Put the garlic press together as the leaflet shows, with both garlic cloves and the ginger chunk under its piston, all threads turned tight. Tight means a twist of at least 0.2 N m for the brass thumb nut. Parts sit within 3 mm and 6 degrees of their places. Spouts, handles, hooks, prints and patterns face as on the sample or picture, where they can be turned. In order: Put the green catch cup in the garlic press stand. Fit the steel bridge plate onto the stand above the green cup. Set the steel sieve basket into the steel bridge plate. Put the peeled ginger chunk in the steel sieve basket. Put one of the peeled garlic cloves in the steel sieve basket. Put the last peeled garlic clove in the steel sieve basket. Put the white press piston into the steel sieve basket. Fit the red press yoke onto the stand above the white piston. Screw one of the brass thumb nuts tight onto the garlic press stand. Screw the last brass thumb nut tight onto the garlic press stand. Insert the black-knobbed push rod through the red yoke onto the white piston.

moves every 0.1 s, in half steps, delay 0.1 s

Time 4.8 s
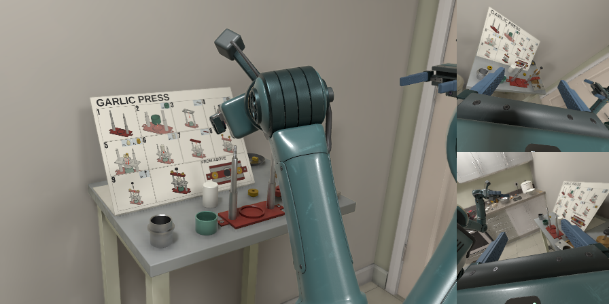C518 R609533481407518469469504595110e681591472 L511531402490523597589459518110e536583316

hold
R500494500 L500494500
R500482500e500482500 L500482500e500482500
R500464500e500464500 L500466500e500464500
R500452500e501452502 L500452500e498452501
R500446500e501450508 L500446500e491448499
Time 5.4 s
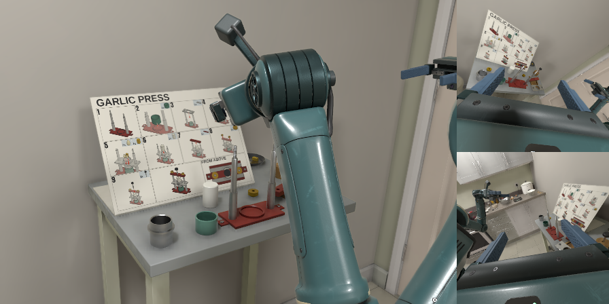C518 R609528481407518469469504595110e681587473 L511526402490523597589459518110e536579316

R500452500e499454504 L500452500e496454499
R500458500e500458500 L500458500e500458500
R500466500e499464492 L500466500e506464500
R500478500e500474487 L500478500e511476501
hold
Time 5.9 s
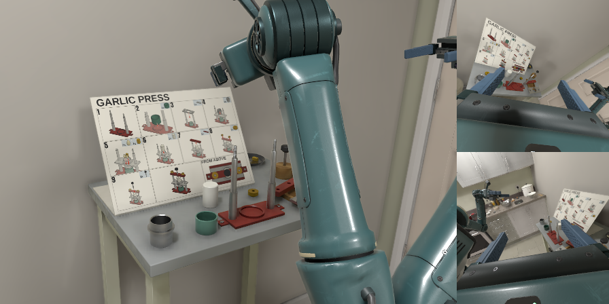C518 R609516481407518469469504595110e681575473 L511514402490523597589459518110e535567316

R500500500
hold
hold
hold
B504500501
B514500505
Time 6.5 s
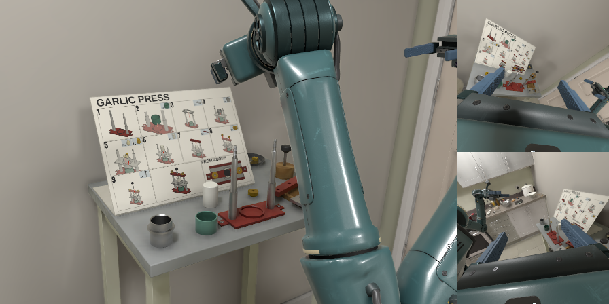C518 R609516481407518469469504595110e682574472 L511514402490523597589459518110e536566316

B527499510
B541499514
B552499517
B560499520
B564499522
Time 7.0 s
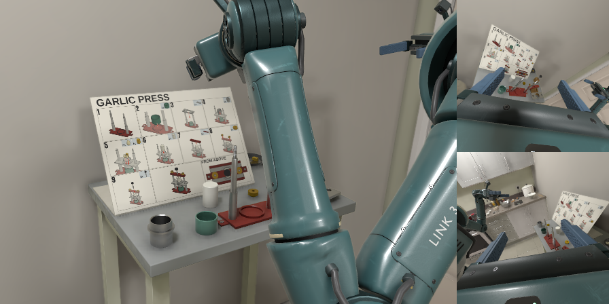C518 R598516489408517466466504594110e667574485 L502514408487522597589459521110e528566324

B564499522
B561500521
B555500520
B547499517
B535499512
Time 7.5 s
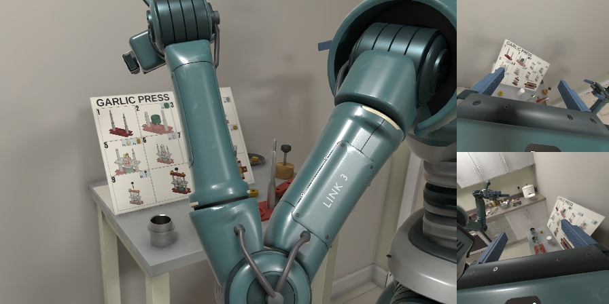C518 R563516511411518458458504591110e636574511 L474514422479523595587459529110e509566339

B522499507
hold
hold
hold
hold
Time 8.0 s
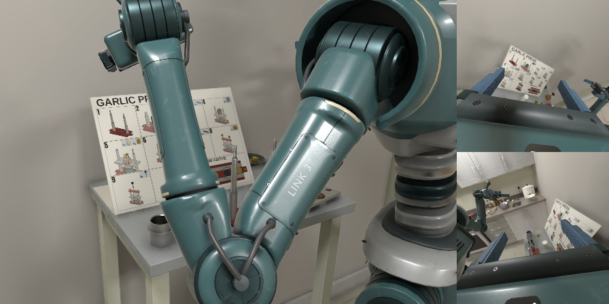C518 R552516517412518456456504590110e625574519 L466514426477523595586459531110e503566344

hold
hold
hold
L499498504492502503462
L496502512484502503500
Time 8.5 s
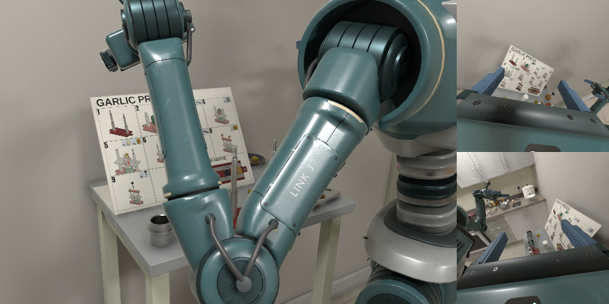C518 R553516517412518456456504590110e626574519 L466514426477523595586459531110e503566344

L492532526475504506500
L488566540469506508500
L493592549467508507500
L500600549468508507500
L507604546470508506500
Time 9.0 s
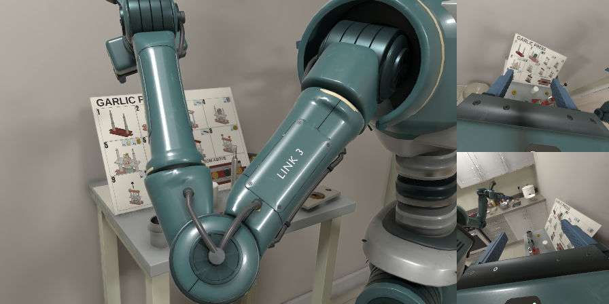C518 R553516517412518456456504590110e626574519 L464526434480542588589471535073e498558340

L515606544472506503500
L524604540475506502500
L529602537475506502500e500518519
L537602534475506502500
L541602533473506503500
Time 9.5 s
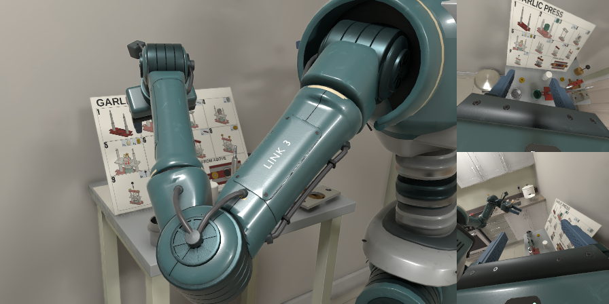C518 R553516517412518456456504590110e626574519 L468550444483560578592482535072e497559341

L548598530476508504500
L551596527476508504500
L555594524478508503500
L556594523478508503500
L554594522480510503500
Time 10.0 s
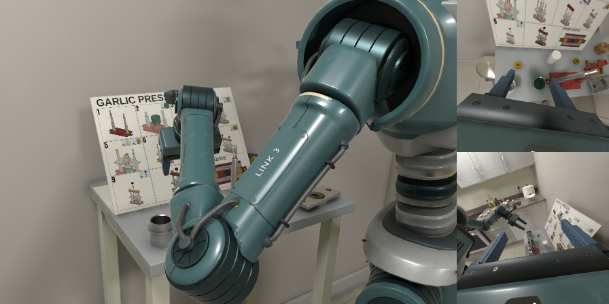C518 R553516517412518456456504590110e626574519 L481579453485577562595493531072e498566350

L547588520480510503500
L532572514484508501500
L517552511488504502500
L506530504494502500500
L503510501
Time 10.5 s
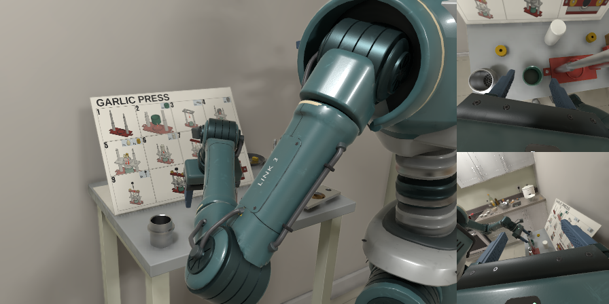C518 R553516517412518456456504590110e626574519 L491598457487585551597499525072e503573357

hold
hold
hold
L499516503
L498534507
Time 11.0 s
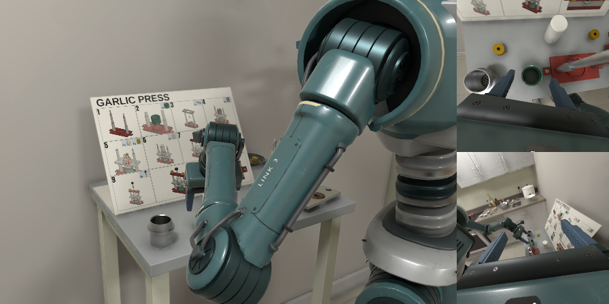C518 R553516517412518456456504590110e626574519 L492601458488586550597500525072e503573358

L499542509
L499540509
L499536509
L498530507
L499518504
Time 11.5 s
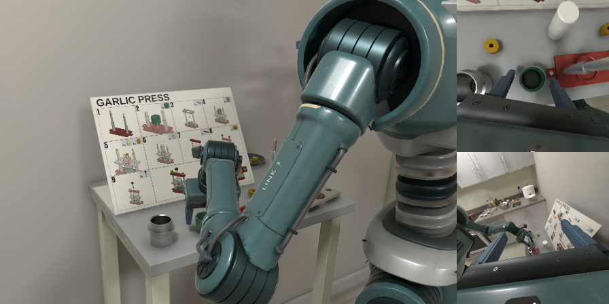C518 R553516517412518456456504590110e626574519 L491611460488586550597499525072e505575359

hold
hold
hold
R500500500500500500470 L500500500500500500460
L500500500500500500460
L500500500500500500460
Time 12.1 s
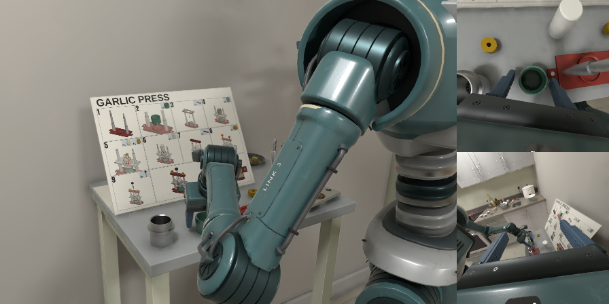C518 R553516517412518456456504590101e626574519 L491613460488586550597499525066e506576359

L500500500500500500460
L500500500500500500460
L500500500500500500490
R500498500503500497500 L500488500500500500490
R498496501508500491500 L498466501500500500490
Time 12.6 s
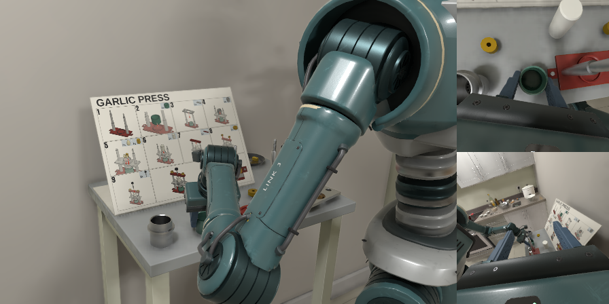C518 R553516517412518456456504590080e626574519 L491612460488586550597499525050e506576359

R496512501513498483500 L498438501500496500500
R492542503519498476500 L498414501500492500500
R489572504522496471500 L501398502497488499500e479500539
R487592505523496469500 L503390503497486499500
R488602502525496468500 L509386508500484500500e458486563
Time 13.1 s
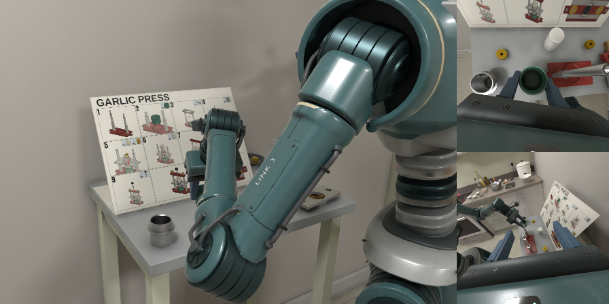C518 R551526518418540459454499589080e629569524 L491592460485586548595499531050e502575363

R491604499525496468500 L512386511500484500500e432462567
R493604498524494466500 L523390518499486498500e419442578
R495604498523494467500 L534398526499486498500e424430593
R496604495523494467500 L553420539500486500500e443432606
R497604491523492467500 L573450553500486500500e463436616
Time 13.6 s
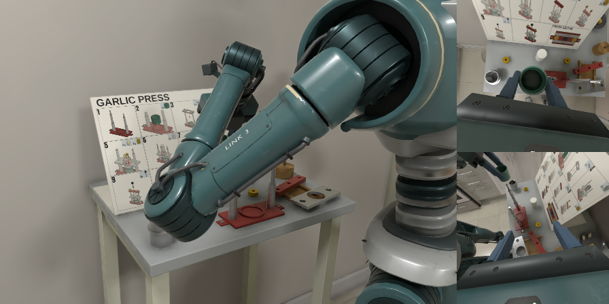C518 R549554517436570467449494586080e636567523 L497564465479587545590499543050e485564383

R497604486522492465500 L585484562500486500500e484444613
R499604484520492466500 L583516563499486498500e497452598
R506600479521492468500 L567550549501486497500e501462565
R515596470521492468500 L544584531502484499500e495476529
R526590459523492467500 L522606516502484499500e491484503
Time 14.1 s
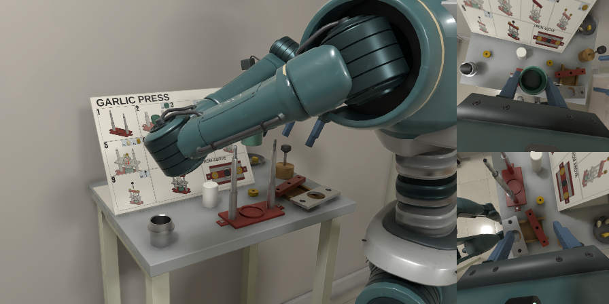C518 R549581513463591479441494580080e635566524 L517567479473587542584500555050e481550409

R537582454523490467500e494496506 L508614506502486499500e490486495
R545572451521490468500e494488515 L500614500502486499500e497500491
R548564454521492468500e486488520 L497612499502486499500e511526488
R540552461516492473500e477494514 L499598498499488498500e516538486
R526538476512494479500e478498510 L499574498500492500500
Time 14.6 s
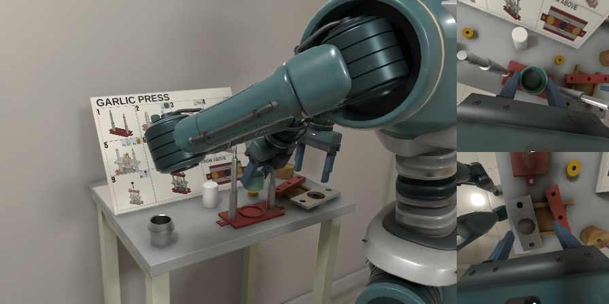C518 R559601501492600496434498575080e632566526 L518597480467586538575499566050e480550408

R514524491506496487500e482500504 L502544499
R506512498502498493500 L502520499
hold
hold
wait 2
R503522501e508490506 L499510498
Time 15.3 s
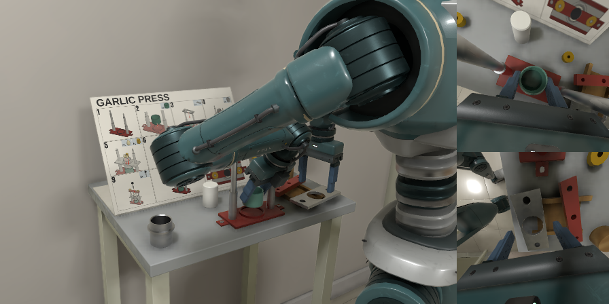C518 R562605500501600500432501573080e629566527 L518605480467586538574499567050e483555407

R505544502498502501500e514484510 L499520498
R505552502e515490506 L499522498
R503542501 L497518499
R502524499 L498514501499500498500
R502508499 L500512500
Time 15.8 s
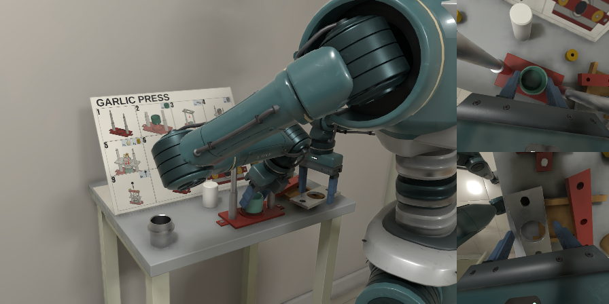C518 R563613500500600499432501574080e631564528 L518608480467586538574499567050e483556406

R500502500 L502510499
hold
L500504500
hold
hold
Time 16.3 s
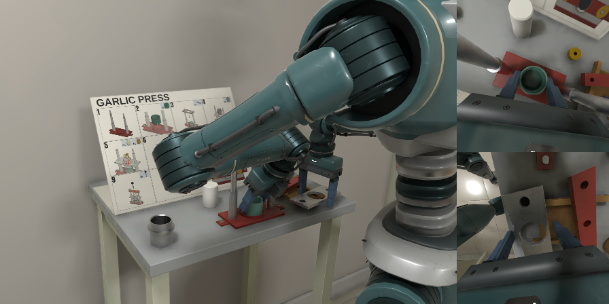C518 R563615500500600499432501574080e632564528 L518611480467587538574499567050e484557406

R500500500500500500460 L500502500500500500510
R500500500500500500460
R500500500500500500460
R500500500500500500460
R500500500500500500490
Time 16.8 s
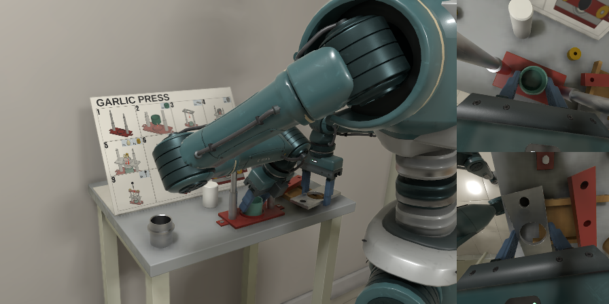C518 R563615500500600499432501574060e632564528 L518611480467587538574499567050e484557406

R500500500500500500490
R500500500500500500490
hold
R500496500 L499496498
R500476500 L503478497
R500450500500502500500 L506456494
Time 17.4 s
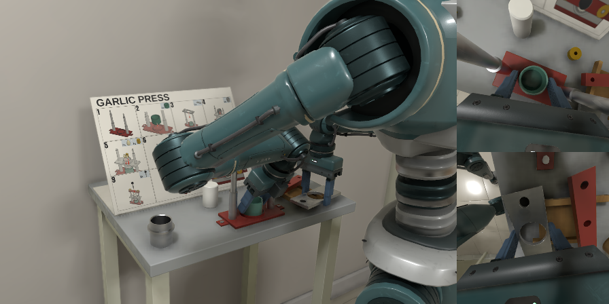C518 R563615500500600499432501574059e632564528 L518611480467587538574499567060e484557405

R496420501500504500500 L506432492499498498500e482464517
R496398499500504500500e469470534 L502414487499494498500e471442527
R490388497501504502500e454450552 L499400484497494499500e466420531
R488388496501506502500e443438557 L493396479497494499500e466410524
R483390493500506500500e431436553 L482394472497494499500e464410506
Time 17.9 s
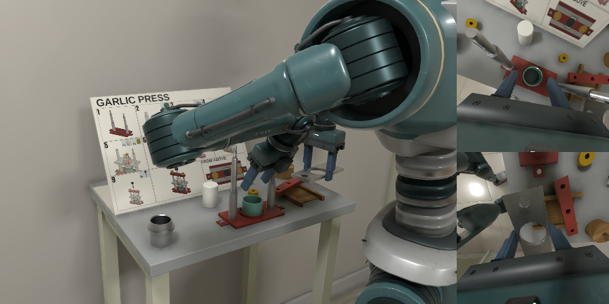C518 R563598500500600499434501575059e626558535 L519595477467587537572498569060e478545410

R477390489500506500500e423430547 L469400464497494499500e466426480
R469392483500504500500e414424540 L453414455499494498500e466442450
R459398480500504500500e407418532 L436432448499494498500
R444410473500506500500e397414520 L421458440497494499500
R430426467500506500500e395412508 L412480439497494499500
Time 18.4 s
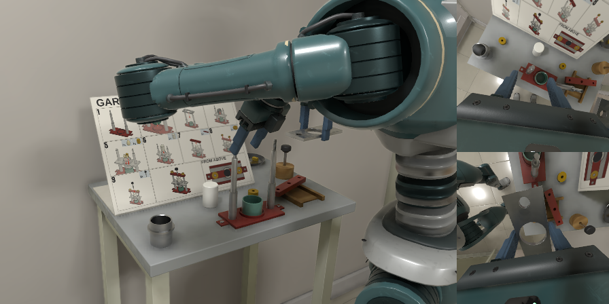C518 R556568497500600499438501579059e605539546 L509569467466588533568498573060e469527401

R416452459500506500500e396416493 L407500439497494499500
R407478456e403422482 L406512441499494498500
R402496453501504502500e408432472 L408522440500494500500e515506377
R402506455501506502500e412458460 L409532444498494501500e520506392
R409518457501506502500e422492457 L416550451497494499500
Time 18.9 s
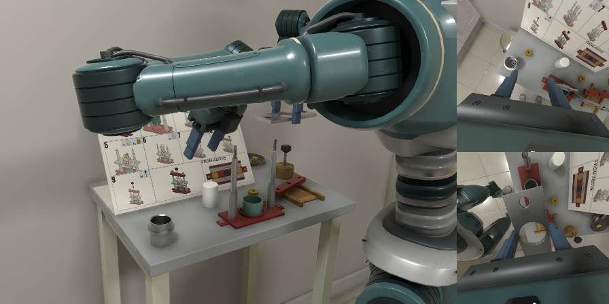C518 R534558486501600499442502582059e579519544 L486569451466589531564498577060e468524369

R422530463501504502500e438512460 L428568461499492498500
R452540478501504502500e466520476 L452586478500494500500
R483540493e494522494 L477592495498494501500
R501526502e505514502 L491578503
L495556504
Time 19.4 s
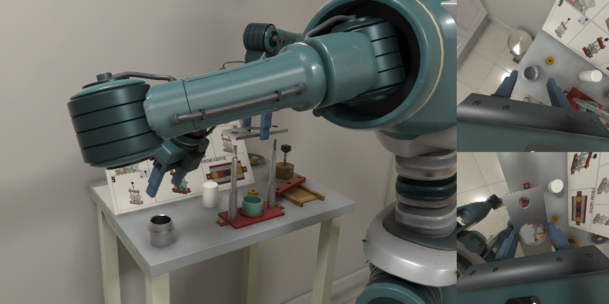C518 R518567478501600500446501584059e566520535 L470587443465590527560499580060e472528355

L498530501500498500500
R499496498
hold
hold
hold
hold
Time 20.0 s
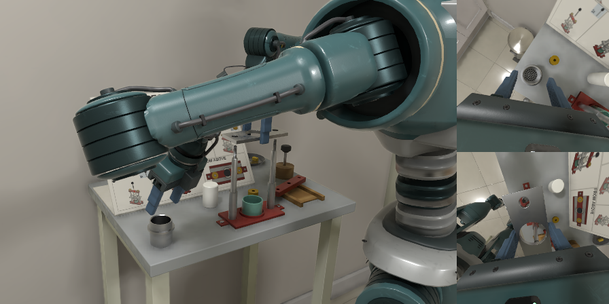C518 R519568479500600499446501584059e566521535 L469595444465590526559499581060e472531357

hold
R504506499498500501500 L499514503500500500508
R505516496496500501500 L496528506
R504524499 L496536506
R500524500 L495536504
R500526500 L495534504
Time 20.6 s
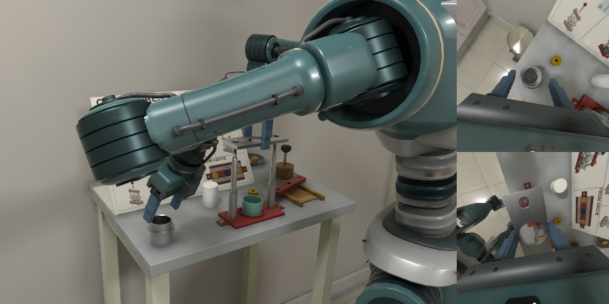C518 R519572478500600498446502584059e567523536 L468600445465590526559499581068e473533358

R500526500 L495530504
R500522500 L497518503
R500516500
R500510500
R502508499
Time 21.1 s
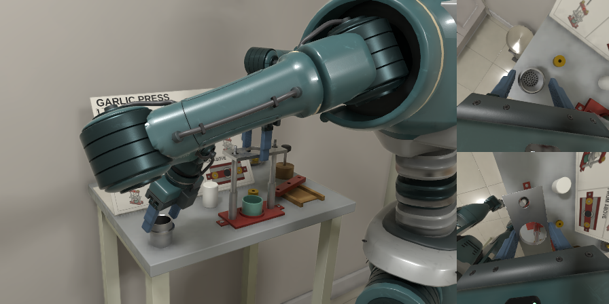C518 R519579478500600498446502584059e568527536 L467606445465590527559499581068e473536359

R502514499
R500522500 L500500500
R500536500
R500546500
R502552499
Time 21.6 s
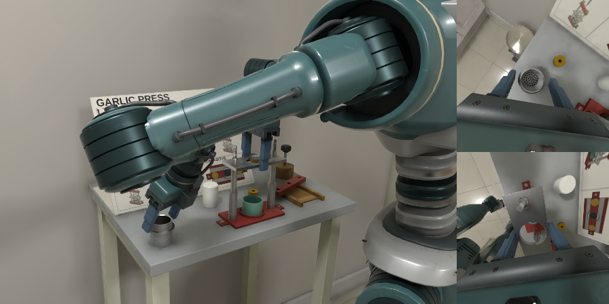C518 R519586478500600498446502584059e568530535 L467606445465590526559499581068e473536359

R500550500
R500544500
R500536500
R501526497
R500514500
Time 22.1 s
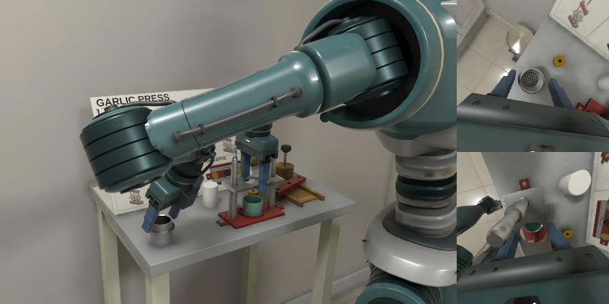C518 R519598478500600497446502584059e570536534 L467606445465590526559499581068e473536359

R500504500
hold
hold
R500502500500500500510 L500500500500500500460
R500502500500500500508 L500500500500500500460
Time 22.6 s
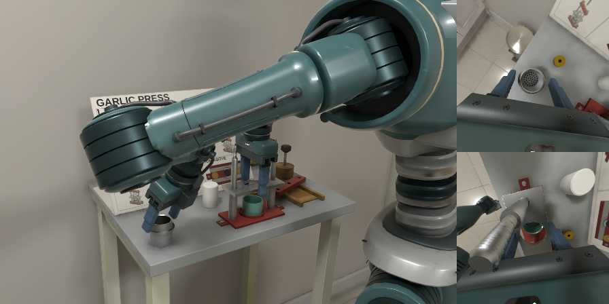C518 R519600478500600498446502584060e569537534 L467606445465590526559499581068e473536360

L500500500500500500460
L500500500500500500460
L500500500500500500460
L500500500500500500490
R500488500501502502500 L500488500500500500490
R500468500501504502500 L500466500500502500490
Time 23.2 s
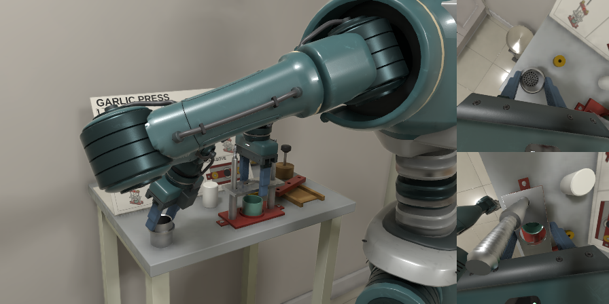C518 R519600478500600498446502584067e569537533 L467606445465590527559499581048e473536360

R495450516503516503500 L503436501500504500500
R488442544506532504500 L506410504500508500500
R485448573506542506500 L511396509500510500500e490456495
R489460592505544509500 L517394513500510500500e488454502
R500478606505542509500 L525396517500510500500
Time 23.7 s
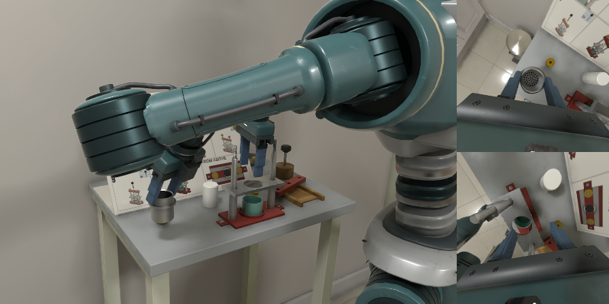C518 R517589486497600502464497593067e572531537 L469588446466590528563499578048e472529358

R512492610505538509500 L530398521500510500500
R522504609504536507500 L542404530500510500500
R528512607503534508500 L553412537500508500500
R532516605503530509500 L564424544500508500500
R534516605504530511500 L572436551499510498500e484472590
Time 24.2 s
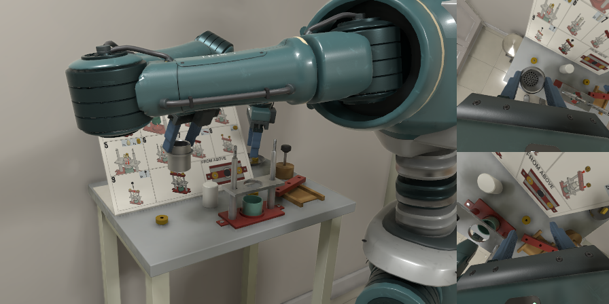C518 R519586511492599507496493600067e590529546 L476565451468590531569499573048e468521366

R533518603504530511500 L580450555500510500500e491470603
R530518606504530511500 L585464558500510500500
R523522606502532512500 L588478561500510500500
R515528607502534512500 L591488562500510500500
R506532606500534513500 L588502561500510500500
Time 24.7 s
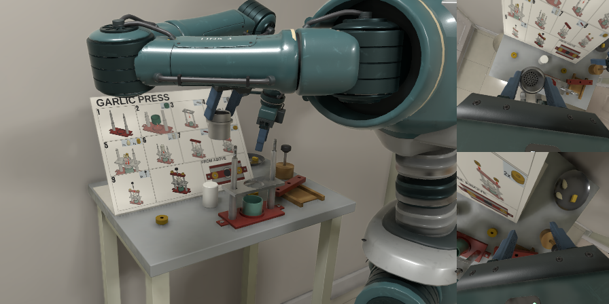C518 R527591539485598513524491597067e608528550 L497551465471590533575500566048e466515393

R499534604500536513500 L585524558502510499500
R494538601500538513500 L566552545502510499500
R490540596498538513500 L541582528502510499500
R491540579498534513500 L519598513500510500500
R491536554499528511500 L508602504500510500500e503550490
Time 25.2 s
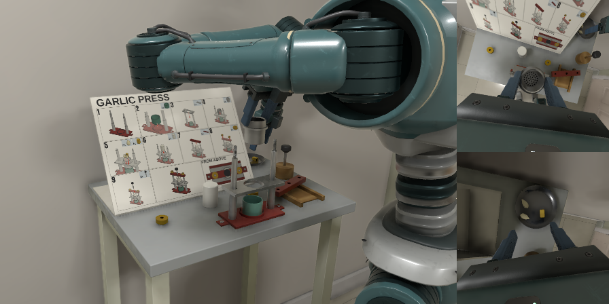C518 R528601569479596519558497581067e611532549 L518560480474590536581500559048e472519414

R493526528501518508500 L502588499500508500500e502540487
L499568498e500532487
R498502501501502502500e499494503 L499542498502502499500
hold
L500502500500502500500
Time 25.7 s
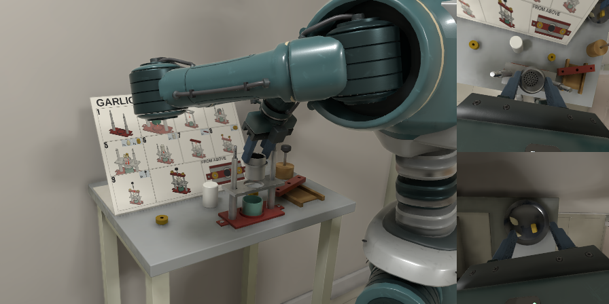C518 R526607577476595522569501572067e609534548 L519581480477590537584499554048e473530412

hold
R502500499
hold
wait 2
R500508500500498500460 L498506501
R500516500500496500460 L498514501
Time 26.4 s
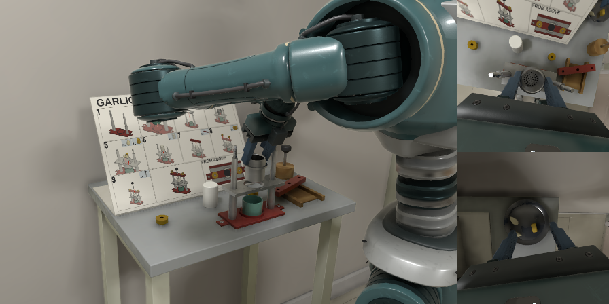C518 R526607577476595522569501572067e609534548 L519581480477590538584499554048e473530412

R498526501500494500461 L497516499
R498532501500494500500 L499514498
R498536501500496500500 L500514500
R499532503 L500516500
R497518503 L500520500
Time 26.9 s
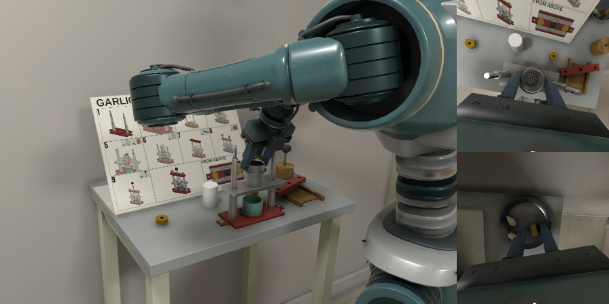C518 R526613577475595521567501575032e607537547 L518585480477590538584499554048e473532411

R498506501 L499524498
L499526498
L499524498
L500520500
L500514500
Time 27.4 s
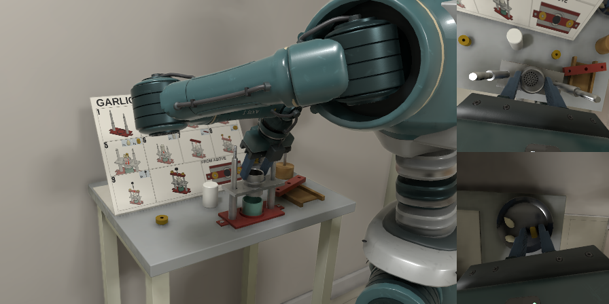C518 R526616577475595521566501575024e606538547 L518591480477590538584499554048e474535410

hold
hold
hold
L500500500
R500500500499500498497 L500500500500500500510
L500500500500500500509
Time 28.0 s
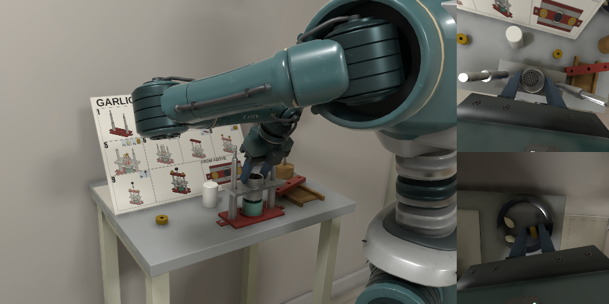C518 R526616577475595521566501575024e606538547 L518593480477590538584499554048e474536410

R500500500500500500497
hold
R500500500500500500497
hold
R500500500500500500497
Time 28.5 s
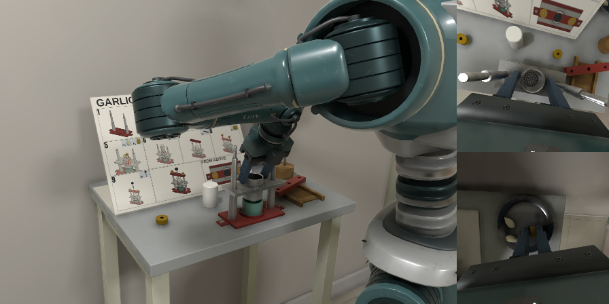C518 R526616577476595521566501575015e606538547 L518593480477590538584499554057e474536410

hold
R500500500500500500497
hold
R499496498 L502498499
R500482487501502502496 L503482497
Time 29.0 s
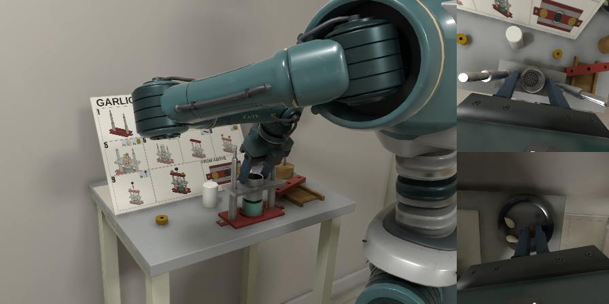C518 R526616577476595521566501575011e606538547 L518593480477590538584499554057e474536410

R501462472501502502508 L504460494500504500500
R502448444501504502500 L503438490499512503500
R503444421502504499500 L503422490498522507500e485444499
R504446406502504499500 L499408490499528509500e484430495
R503446402500504500500 L494400489499530509500
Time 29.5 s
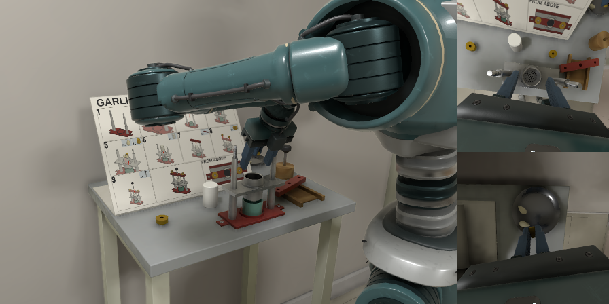C518 R526606566475594522568500573011e611534548 L519581478478589539589501546057e472529410

R502448400500504500500 L480402486499530509500
R498450401500504500500 L464412483499532509500
R493454399502504499500 L438448479499532511500
R486456397502504499500 L414488478499530511500
R476458398502504499500e437502494 L402516478501530510500
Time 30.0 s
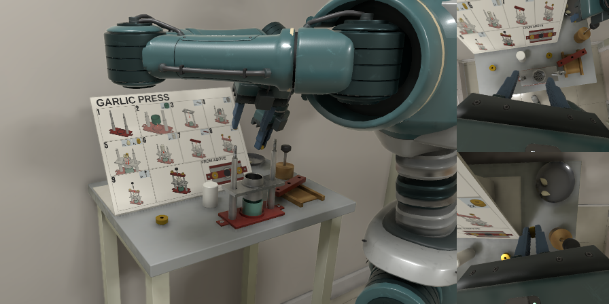C518 R527594543476594524570500571011e610532549 L514559475482588544597509522057e467514398

R470462398502504499500e420500489 L402526478501532510500
R466464400502506499500 L402530478502532512500
R468464399502506499500 L402530478500530513500
R470466398501506502500 L404530478500530513500
R475474395501508502500 L404532478502532512500
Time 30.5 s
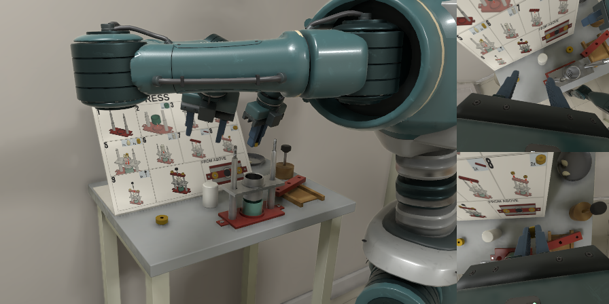C518 R520583517478594527573498568011e590533545 L489564469486586549598518495057e466516371

R480490393501510502500e406500454 L413540479503530514500e513504451
R486506391501512502500e405476452 L427546483503528514500
R495526398499514504500e413466449 L457548491501522510500
R501540411499516504500e430486450 L484544497500514506500
R505546439499512504500e456510458 L501526502501508504500
